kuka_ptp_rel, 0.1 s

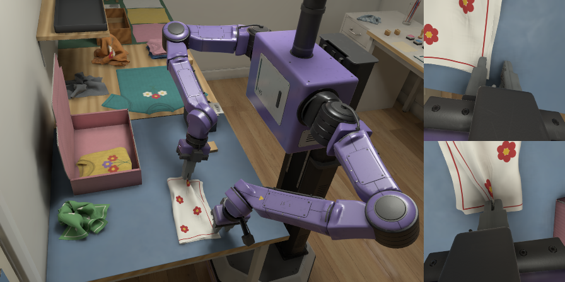R joints 93 18 68 115 -93 -75 35, 398 33 49, 25 15 -96, 97 -2 25, 3. L joints 99 86 51 134 -86 -61 -27, 346 244 23, 8 -30 -95, -100 2 -9, 25. Torso joints 727. Base. Camera 631 825 896, -28 -71 -64, -95 31 7

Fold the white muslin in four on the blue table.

R: PTP_REL {A1 0.23, A2 -0.15, A3 -0.12, A4 0.26, A5 -0.40, A6 -0.26, A7 0.65}
R: GRIP(0.0)
